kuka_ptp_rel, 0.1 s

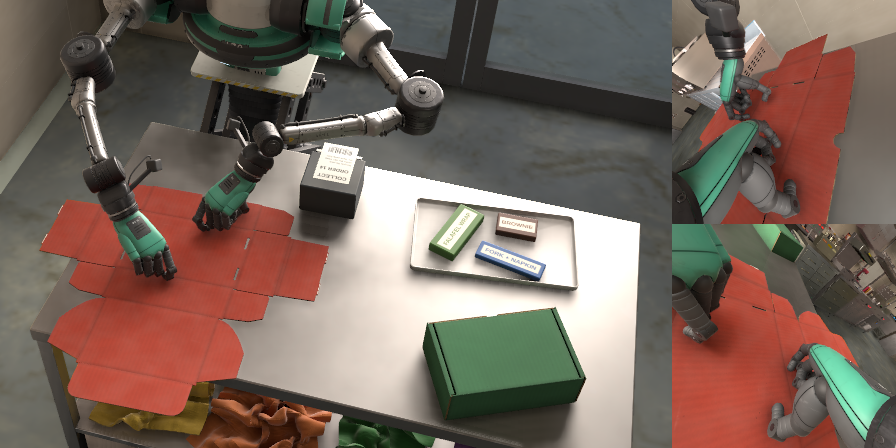R joints 91 11 -80 47 97 -56 -31, 674 13 2, 0 1 -100, 50 86 1, 33, tips 16 14 109, 15 81 110, 6 44 75, -10 40 66, -21 39 59. L joints 83 54 -79 113 65 -56 24, 519 99 2, 2 1 -100, -78 63 -1, 33, tips 15 -14 109, 15 -80 110, 6 -43 74, -10 -40 66, -21 -39 60. Torso joints 202. Base. Camera 1795 602 1474, -67 -14 -73, -25 97 5

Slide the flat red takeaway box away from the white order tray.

R: PTP_REL {A1 0.89, A2 3.79, A3 -2.05, A4 5.64, A5 0.33, A6 1.02, A7 2.71}
R: GRIP(34.2)
L: PTP_REL {A1 0.10, A2 -0.44, A3 -0.05, A4 1.77, A5 -1.26, A6 -0.92, A7 2.06}
L: GRIP(33.3)
L: SET_thumb({thumb_x 1.2, thumb_y -0.2, thumb_z 0.2})
SET_torso({t1 -1.3})
